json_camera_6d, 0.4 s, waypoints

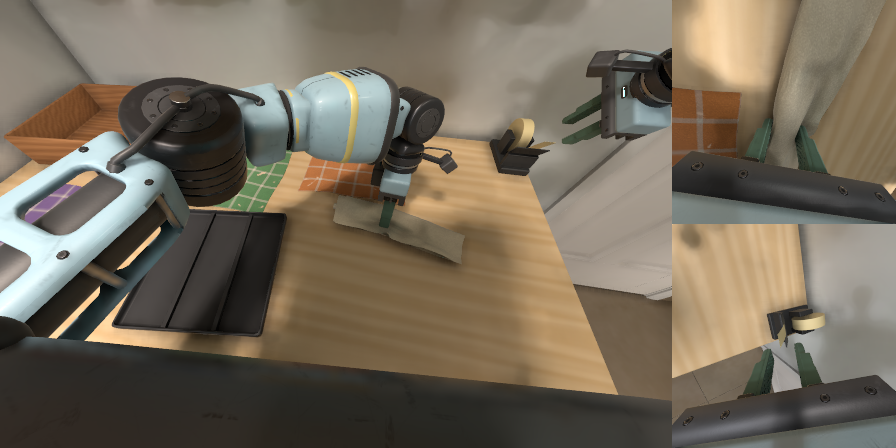R 450 -181 453, 4 9 99, 10 -99 9, 30. L 109 -18 516, -6 73 68, -29 64 -71, 33. Base. Head 5 55. Camera 432, 0 -57 -82
{"right": {"position": [0.450, -0.181, 0.453], "rotation": [-0.994, -0.100, 0.054, 0.104, -0.991, 0.086], "gripper": 0.030}, "left": {"position": [0.109, -0.018, 0.516], "rotation": [0.955, 0.237, -0.179, -0.292, 0.636, -0.715], "gripper": 0.033}, "base": [0.000, 0.000, 0.000], "head": [0.087, 0.961]}

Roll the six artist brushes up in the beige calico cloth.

{"right": {"position": [0.450, -0.181, 0.453], "rotation": [-0.994, -0.100, 0.054, 0.104, -0.991, 0.086], "gripper": 0.030}, "left": {"position": [0.110, -0.021, 0.520], "rotation": [0.955, 0.237, -0.179, -0.289, 0.615, -0.734], "gripper": 0.027}, "base": [0.000, 0.000, 0.000], "head": [0.087, 0.960]}
